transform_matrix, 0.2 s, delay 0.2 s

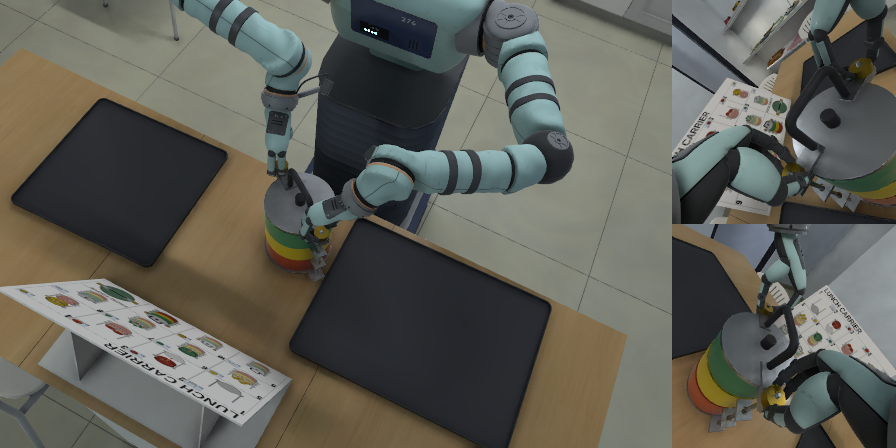R 524 -72 183, 0 0 -100, 97 23 0, 18, tips 13 25 104, 21 57 105, 5 54 105. L 624 61 184, 0 0 -100, -62 79 0, 14, tips 24 -27 103, 21 -55 105, 3 -53 105. Base. Camera 1118 222 1125, -48 -13 -87, -40 91 8
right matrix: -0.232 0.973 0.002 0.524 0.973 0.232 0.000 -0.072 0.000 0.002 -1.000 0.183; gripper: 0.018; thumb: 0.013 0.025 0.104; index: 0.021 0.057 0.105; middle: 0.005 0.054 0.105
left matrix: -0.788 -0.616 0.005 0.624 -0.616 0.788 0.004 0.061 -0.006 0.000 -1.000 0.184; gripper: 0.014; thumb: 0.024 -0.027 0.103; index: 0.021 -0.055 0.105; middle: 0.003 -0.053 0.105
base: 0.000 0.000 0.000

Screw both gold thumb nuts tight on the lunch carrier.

right matrix: -0.233 0.973 0.001 0.524 0.973 0.233 0.000 -0.072 0.000 0.001 -1.000 0.183; gripper: 0.003; thumb: 0.015 0.045 0.097; index: 0.018 0.045 0.101; middle: 0.005 0.045 0.101
left matrix: -0.830 -0.558 -0.001 0.624 -0.558 0.830 -0.001 0.061 0.002 0.000 -1.000 0.185; gripper: 0.016; thumb: 0.023 -0.026 0.103; index: 0.020 -0.056 0.105; middle: 0.003 -0.054 0.105
